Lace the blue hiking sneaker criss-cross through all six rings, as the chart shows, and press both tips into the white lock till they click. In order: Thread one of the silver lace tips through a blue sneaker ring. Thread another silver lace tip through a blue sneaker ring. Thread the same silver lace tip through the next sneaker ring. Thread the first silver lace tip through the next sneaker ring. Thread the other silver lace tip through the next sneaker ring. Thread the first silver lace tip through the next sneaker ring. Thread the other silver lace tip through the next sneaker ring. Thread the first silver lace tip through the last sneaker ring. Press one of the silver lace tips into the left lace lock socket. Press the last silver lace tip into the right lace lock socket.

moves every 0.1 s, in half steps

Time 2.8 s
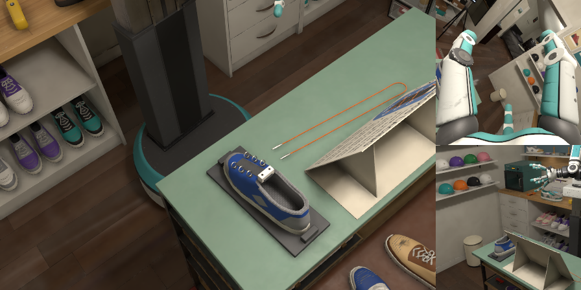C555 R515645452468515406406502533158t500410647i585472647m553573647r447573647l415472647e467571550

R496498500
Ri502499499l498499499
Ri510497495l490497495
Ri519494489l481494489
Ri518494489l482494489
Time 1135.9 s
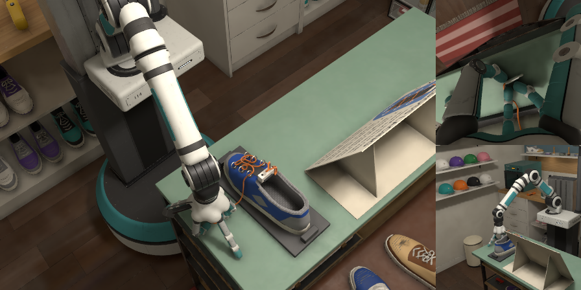C555 R477780386500600500560500580018t500483632i612463629m510514633r490514632l387463629e440657460

hold
Rt500501500m499499500r501499500
Rt500505500m497496500r503496500
hold
Rt500505500m497496500r503496500
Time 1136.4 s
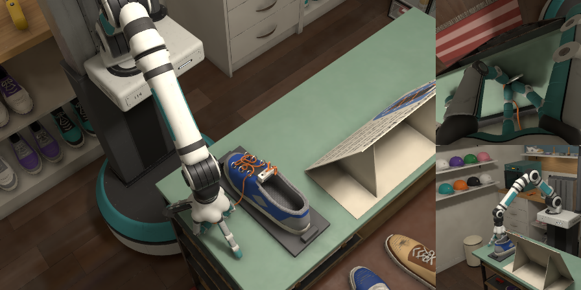C555 R477780386500600500560500580011t500487632i612463629m508511632r492511632l387463629e440657460

Rt500505500m497496500r503496500
Rt500505500m497496500r503496500
Rt500505500m497496500r503496500
Rt500501499m498499499r501499499
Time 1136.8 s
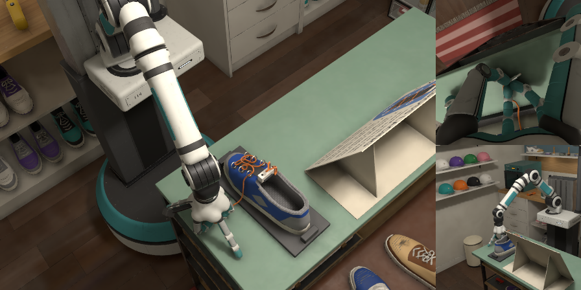C555 R477779386500600500560500580004t500491633i612463629m507508634r494508634l387463629e440657460

Rt500504497i498501502m497497497r503497497l502501502
Rt500505496i495502505m496496496r504496496l505502505
Ri494502505l507503506
Ri494502505l507502506
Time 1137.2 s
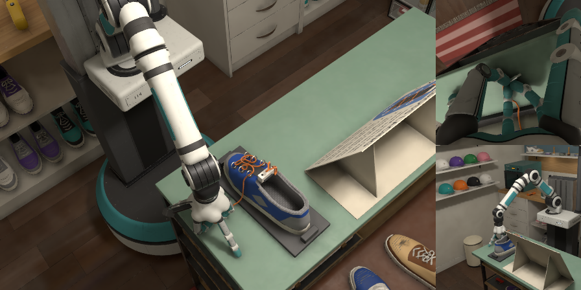C555 R477779386500600500560500580004t500491633i609465633m507508633r494508633l391465633e440657460

Ri494502505l506502505
Ri494502505l506502505
Rl505501504
Ri498501501l504501503
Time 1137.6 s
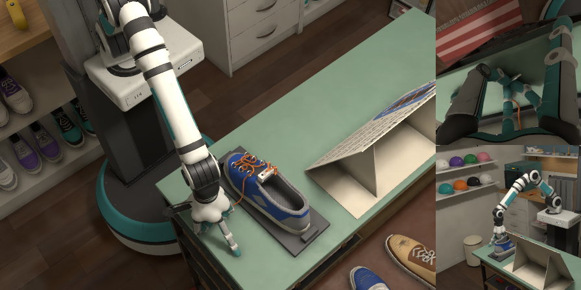C555 R477779386500600499560500580003t500492633i602467639m507508633r494508633l394466636e440657460

hold
R496496502
R496488504
R496478506
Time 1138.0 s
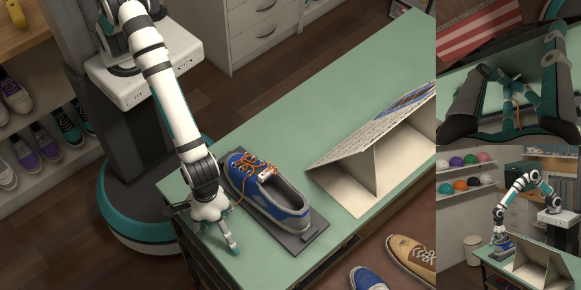C555 R477778386500600500560500580003t500492633i598468641m507508633r494507633l398467639e440656461

R496470504
R496472504
R496480502
R498490502
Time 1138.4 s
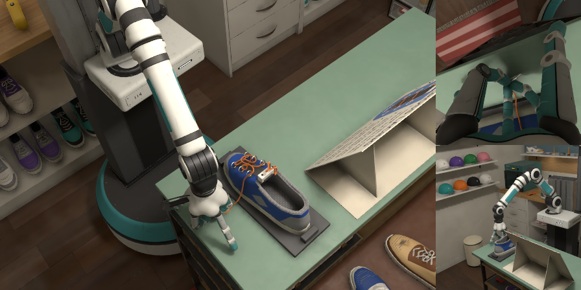C555 R477773387500600500560500580003t500492633i597468642m507508633r494507633l399467640e438654463

hold
Rt500503498i505498496m497497498r503497498l498499498
Ri506498495l497499497
Ri507498495l496499497
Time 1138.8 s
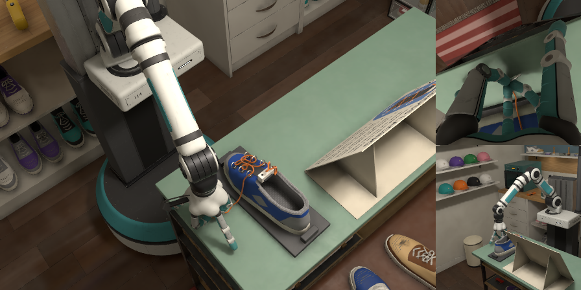C555 R477773387500600500560500580003t500491633i598468641m507508634r494507634l401468640e438654463

Rm497497497
R496494504
R491484513498496498500
R483468525496490496500i504499497l496499497
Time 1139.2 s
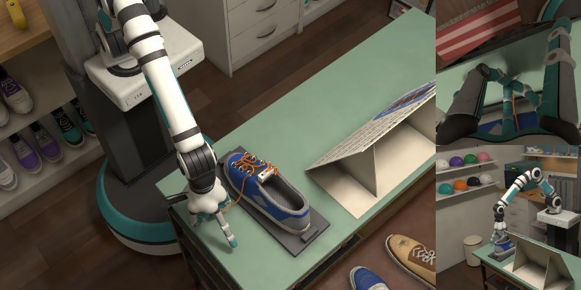C555 R475771389501600499558500582003t500491633i602467639m507508634r494507634l398467639e437653465

R476448539496484496500
R470438548496480496500
R467436550494478496500
R464440548494480496500i501499499r503497497
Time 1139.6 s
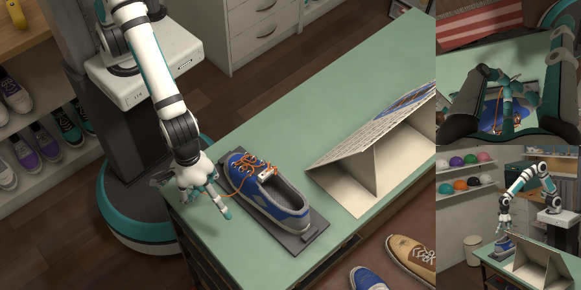C555 R470759398504600495546502589003t500491633i604467637m507508634r494507634l396466637e430644479

R462444542496482498500t500504497l500500499
R458450534498484498500i500499500l501500500
R453458526500488500500
R451464523500490502500i499500500l499500499
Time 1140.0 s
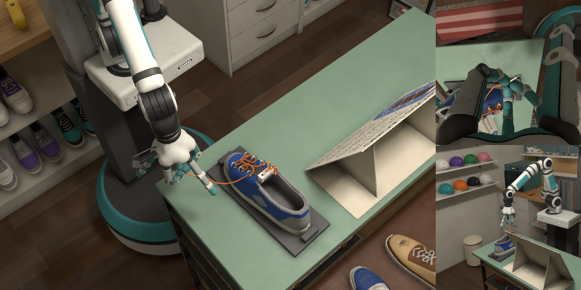C555 R460747406506600493535504594003t500491633i603466638m507508634r494507634l401468640e422638493

R453468520500490502500
R457474514l497499498
R462484508502498500500i496502503
R466492504i494502504
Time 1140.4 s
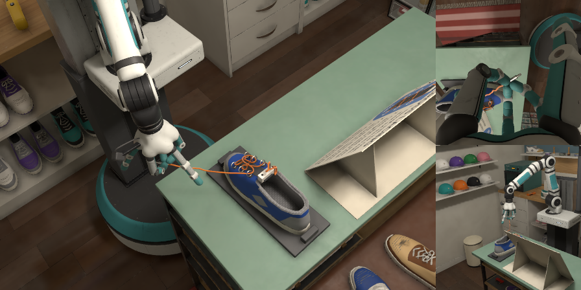C555 R451743409506600494531504595003t500491633i600467639m507508634r494507634l399467639e418637500

R468494502
R468494502
R468494504
R468494504
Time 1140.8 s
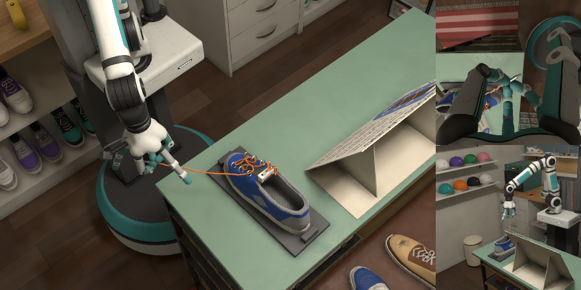C555 R445742409506600494531504595003t500491633i596468642m507508634r494507634l398467639e417636502

R470494502i499501501
R474494501
R482496503
R488498503i500500499
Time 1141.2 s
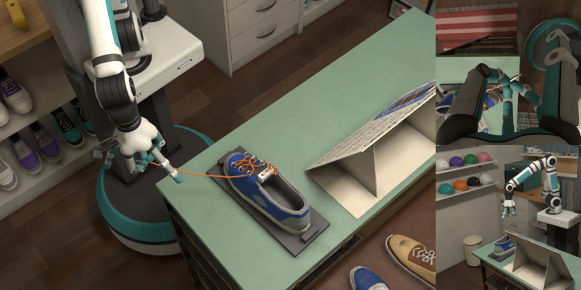C555 R440741410506600494531504595003t500491633i595469643m507508634r494507634l398467639e416636504

hold
hold
R500498500i499500501
hold
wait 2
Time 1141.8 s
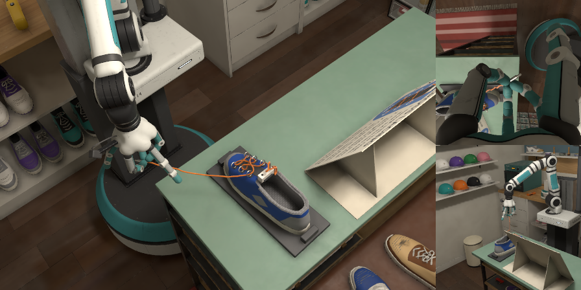C555 R439741410506600494531504595003t500491633i594469643m507508634r494507634l398467639e416636504

hold
hold
hold
R500500502
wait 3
R510496499496506498500
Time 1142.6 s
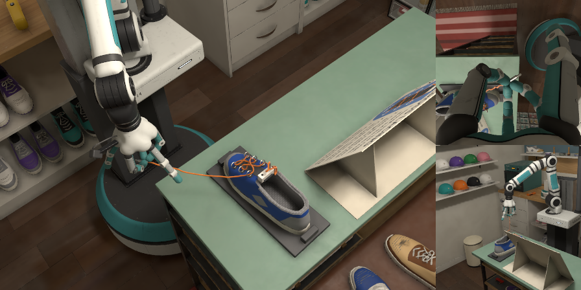C555 R439741410506600494531504595003t500491633i594469643m507508634r494507634l398467639e416636504

R524492499494514494500
R542488498491522490500
R558484497489530487500
R568482496489536485500
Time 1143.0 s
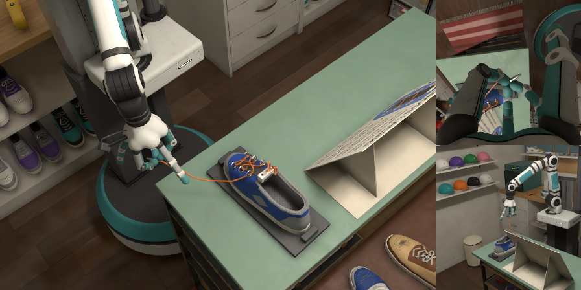C555 R449739409511598486547507588003t500491633i594469643m507508634r494507634l398467639e416636507

R572482496487540483500
R570482496487538481500
R568482498489536479500
R570482496491536476500
